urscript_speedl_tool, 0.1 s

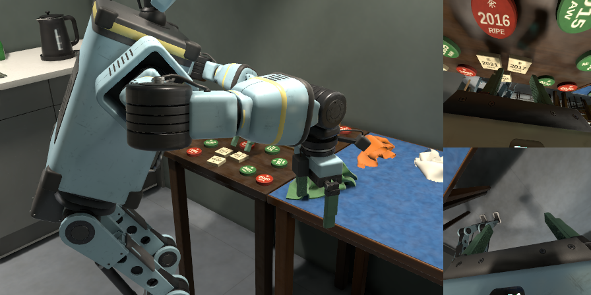R 167 485 764, 0 100 0, 27 0 -96, 110. L 41 634 1389, -39 85 -35, 67 0 -74, 56. Base. Camera 1442, -2 42 91, 100 4 0

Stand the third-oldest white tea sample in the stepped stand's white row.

speedl(in_tool([0.000, 0.000, 0.000, 0.00, 0.00, 0.00]), a=5) # right
rq_move(0) # right
speedl(in_tool([0.014, 0.001, 0.033, 0.00, 0.00, 0.00]), a=5) # left
rq_move(125) # left
set_base([0.000, 0.000, 0.00])
